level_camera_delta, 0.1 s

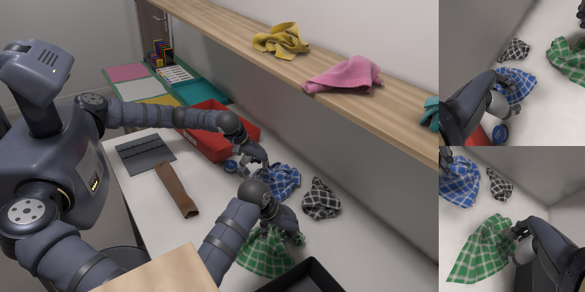R 161 679 471, -9 100 -2, 95 9 31, 35, tips 15 22 124, 21 71 125, 4 71 125, -13 72 122, -27 74 109. L 121 679 706, -8 100 -2, -99 -8 -8, 35, tips 15 -22 124, 24 -71 125, 6 -72 125, -10 -40 66, -22 -39 60. Base. Camera 1588, 1 62 78, 100 -1 0

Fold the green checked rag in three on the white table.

R501500499500498500501t500501500i500501500m500500500r500497500l500496500 L498500496500500500499t500500500i500500500m500500500l500500500 B500500500
